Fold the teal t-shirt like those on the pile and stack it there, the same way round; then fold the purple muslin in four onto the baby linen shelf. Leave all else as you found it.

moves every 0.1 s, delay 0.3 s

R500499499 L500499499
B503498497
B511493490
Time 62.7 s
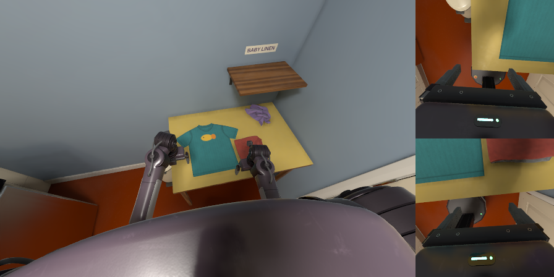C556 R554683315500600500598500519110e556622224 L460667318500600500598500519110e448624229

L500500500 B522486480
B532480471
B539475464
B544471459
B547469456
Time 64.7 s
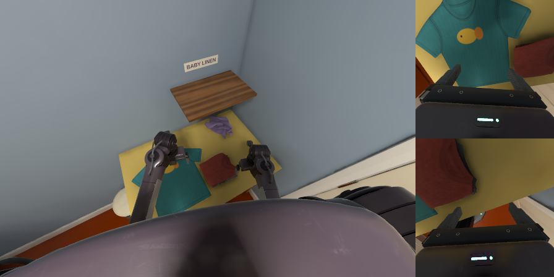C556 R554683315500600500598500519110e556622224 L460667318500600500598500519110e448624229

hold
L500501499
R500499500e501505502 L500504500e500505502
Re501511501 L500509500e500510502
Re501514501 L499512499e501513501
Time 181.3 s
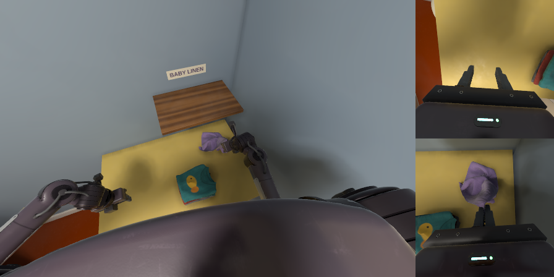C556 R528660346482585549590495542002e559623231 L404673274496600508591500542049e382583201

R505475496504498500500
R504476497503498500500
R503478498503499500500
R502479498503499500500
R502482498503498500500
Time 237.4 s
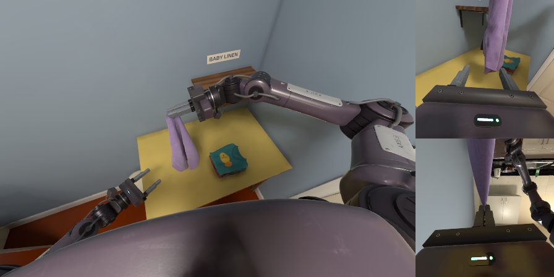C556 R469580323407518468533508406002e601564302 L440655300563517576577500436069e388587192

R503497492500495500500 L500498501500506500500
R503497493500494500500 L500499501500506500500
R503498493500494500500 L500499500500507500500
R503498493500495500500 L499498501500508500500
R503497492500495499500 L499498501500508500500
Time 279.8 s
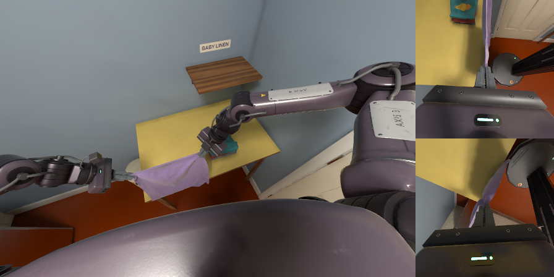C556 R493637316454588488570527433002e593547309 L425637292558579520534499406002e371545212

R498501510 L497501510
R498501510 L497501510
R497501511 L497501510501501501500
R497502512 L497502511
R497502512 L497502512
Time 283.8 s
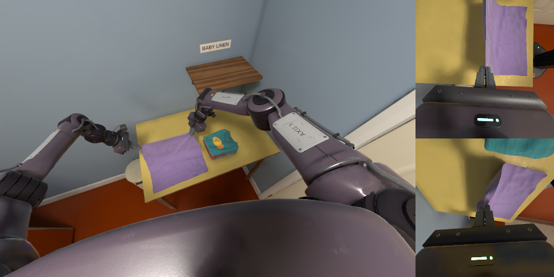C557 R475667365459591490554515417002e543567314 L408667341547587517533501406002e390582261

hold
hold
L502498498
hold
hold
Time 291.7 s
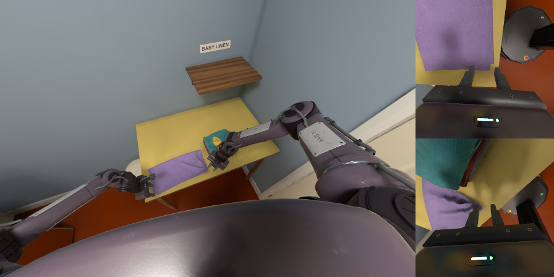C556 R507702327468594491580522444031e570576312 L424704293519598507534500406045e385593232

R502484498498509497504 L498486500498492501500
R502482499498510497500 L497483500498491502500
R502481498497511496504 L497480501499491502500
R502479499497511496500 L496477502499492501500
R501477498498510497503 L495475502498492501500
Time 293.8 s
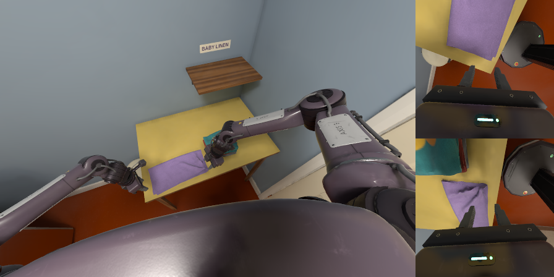C556 R498681323469595497542511410045e577567313 L419682295513599505563496423045e380585230

R444485487489533517500
R445481488486536518500
R447477491483539519500
R452474495479542521500
R459472499476545522500
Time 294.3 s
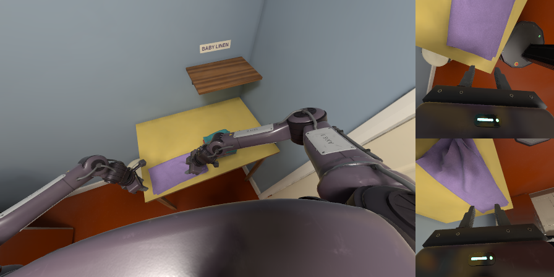C556 R466675316444582508483498401045e572584308 L419682295513599505563496423045e380585230

R468472504473547522500
R478474509470549523500
R489479513468550523500
R500485516466551523500
R510491516465551523500e493525468
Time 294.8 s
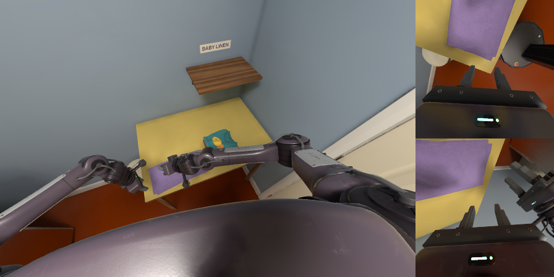C556 R444663315430566527431449448045e569599298 L419682295513599505563496423045e380585230

R519499515466551521500e493522468
R526505513467551520500e493520466 Le499498504
R532512509468550519500e494517466
R536517504470548517500e494514467
R538520499472546514500e494512468
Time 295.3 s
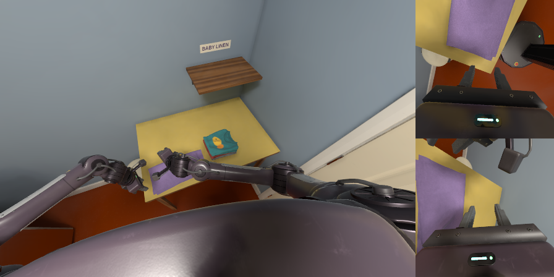C556 R445656324442565550463425555045e566614280 L419682296513599505563496423045e380585230

R538522494475543512500e494510470
R536522491478539510500e495507473
R534520488480535508500e496505477
R530518487483531506500
R525515487487526504500
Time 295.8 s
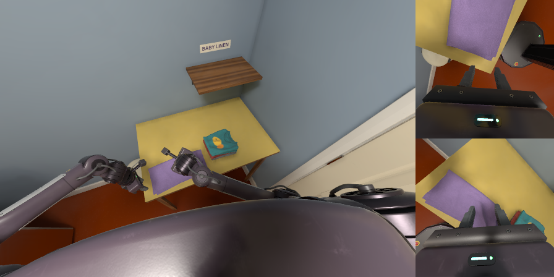C556 R466667325470582548557475578045e564623258 L419682296513599505563496423045e380584231

R520512489490520502500
R514508492493514501500
R508504495496508501500
R504501497
hold
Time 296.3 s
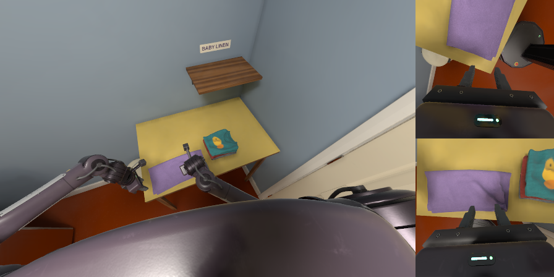C556 R480676319484592536590498544045e563624249 L419682296513599505563496423045e379584231

hold
hold
R501502500e500501503 L501501499
R501508499e500508502 L501507499e501509501
R501515499e499516501 L501515499e501517501
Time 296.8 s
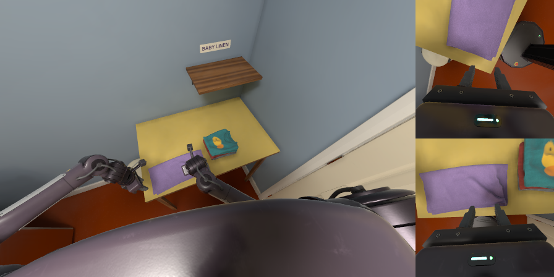C556 R481677318485593534592500540045e563624248 L419682296513599505563496423045e380584231

R500520499e498520500 L501520499e501522501
R501520500e498520500 L501521499e501521501
R501517499e499520501 L501517499e500519501
R501509499e499513501 L501508499e500512501
Re499504501 L501501499
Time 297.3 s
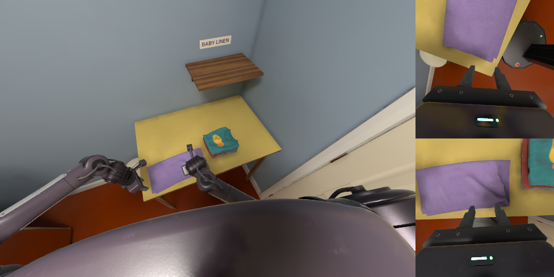C556 R481678318485593534592500540045e563624248 L419683296513599505563496423045e380585231

hold
hold
hold
L501500500
R499500499 L500500504500496500500
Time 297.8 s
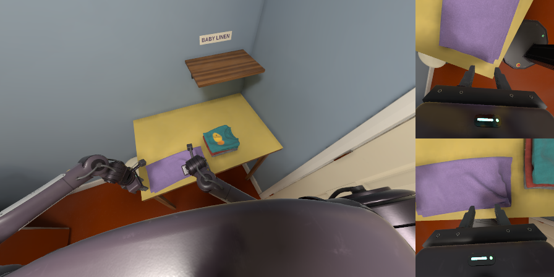C556 R481677318485593535592500540045e563624249 L419682296513599505563496423045e379584231

R498501498 L500499509499492501500
R498502498501500501500 L500499511499490501500
R497502498502500501503 L501499513500489501500
R497502498 L501499513499488502500
R496502498501500501500 L502499514499487502503
R495502498502499501500 L503499516499486502500
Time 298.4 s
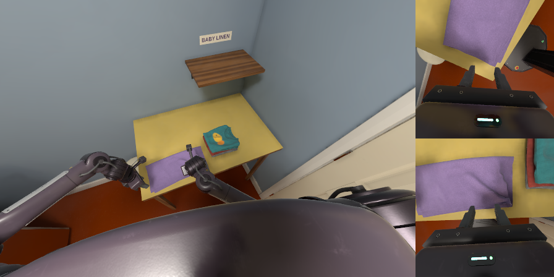C556 R480678318485592535592500540045e563624249 L419682300511599506572496431045e381587234

R496503497 L504499517499485501500
R496503498502500501500 L506499517499484502500
R494503498 L507499517499484502500
R494503497502500501500 L508499518500483502500
R494504497 L509500518499483502500
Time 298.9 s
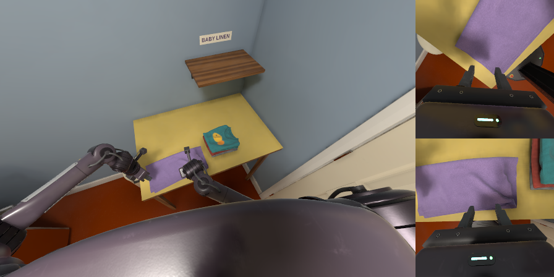C556 R477679317484591538591500540048e562624250 L420682309507600506588497453048e386592241

R494504498502500501503 L510499519499482502500
R494504498502499501500 L512499519499482502503
R493504497 L515500519499484501500
R492504497501500501500 L519501521500486501500
R492504498502500501500 L524502523501486501500
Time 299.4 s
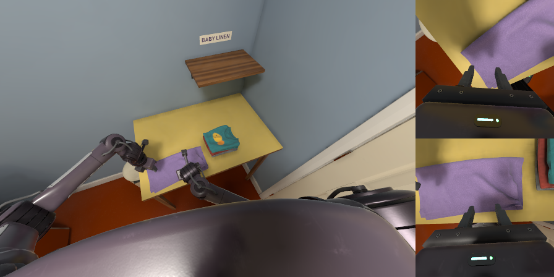C556 R473682316482589541591500541048e560624250 L424682319502600505599499485048e394597251

R492504499 L528503524500486500500
R491504499501500501500 L529504525500487500500
R491504499502500501500 L529505523500487500500
R492504499 L527505519501487500500
R493505499501499501500 L522505515501488500500
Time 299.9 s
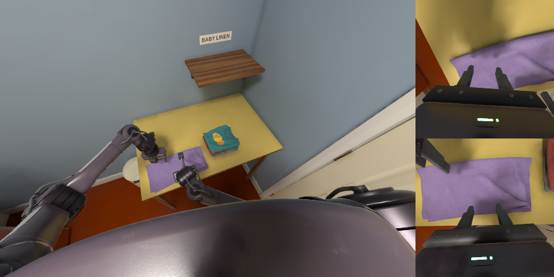C556 R469684315481588543591500541051e557624251 L434684331500600505599500511051e405600261

R495505499 L516505510500489500500
R497506499501500500500 L511505505500490500500
R497505500 L507506502501494500500
R497506500 L504507501
R497506500 L503507500500499501500
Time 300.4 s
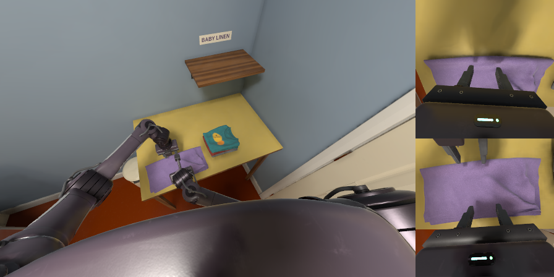C556 R464688315479587545591500542051e553624251 L447688341499600504593500536051e420601271

R498506499 L503507500
R500506500 L503507500500499500500
R501506500 L502507499
R500505499 L502507499500499500500
R500504499 L501506499
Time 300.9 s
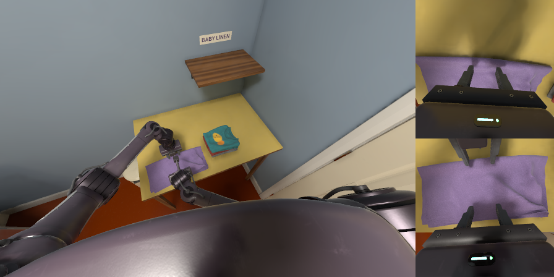C556 R462691315480587545591500542051e551624251 L450691342498600504592500540051e422601271

R500502499 L501503499
L501500499
hold
L501498499501500500497
hold
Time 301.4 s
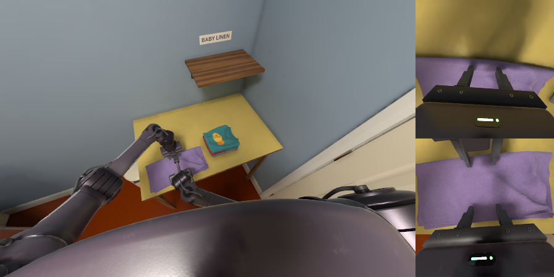C556 R462694316480587545591500541051e549624251 L450695342498600504591500541051e424602272

hold
hold
R501500500 L501500499
R500502501 L501502499
R500503501 L501503499
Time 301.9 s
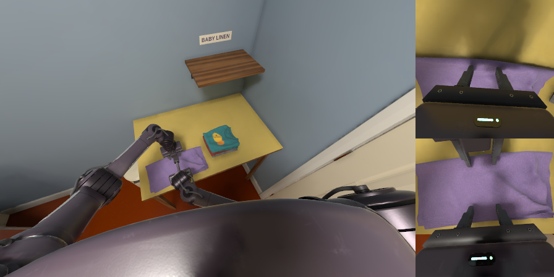C556 R462694316480587545591500542051e549624251 L450695342498600505591500541048e423602271

R500502501 L500503499
R500501501 L500503499
L501501499500500500503
R501500499 L501500499
R501500499 L500500499
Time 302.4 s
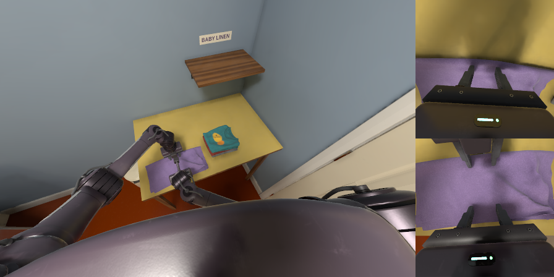C556 R461695316480587545591500542051e548623251 L450697342498600505591500541048e424602271

R501501500 L500501499
L501502499
L501502499500500500497
hold
hold
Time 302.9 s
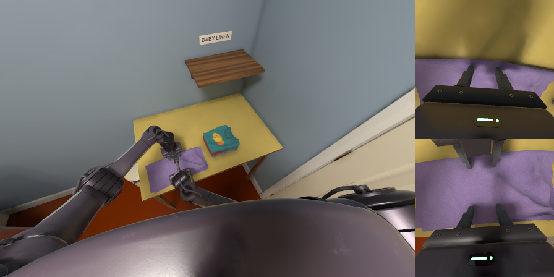C556 R461696317480587545591500542051e548623252 L450698343498600505591500541051e425602272

L501502498500500500496
hold
L500501498500500500503
hold
hold
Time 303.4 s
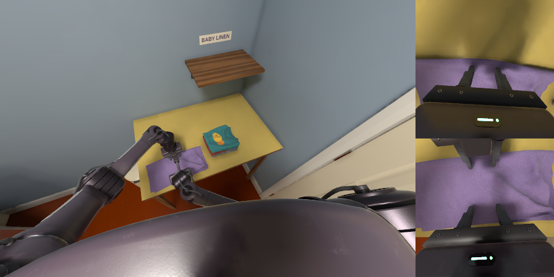C556 R461696317480587545591500542051e548623252 L450698343498600505591500541047e425602272

R501501499 L501502498
R501503499
hold
R500501500
hold
R500500500500500500497
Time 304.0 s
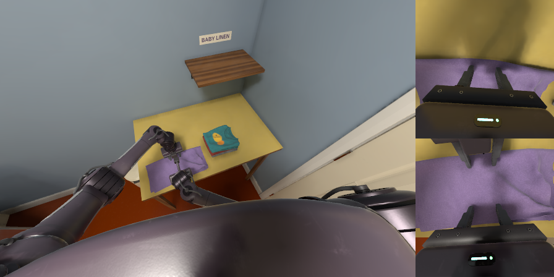C556 R461697317480587545591500541051e548623252 L450698343498600505591500541050e425602272

hold
L500503498
R500501500
hold
hold
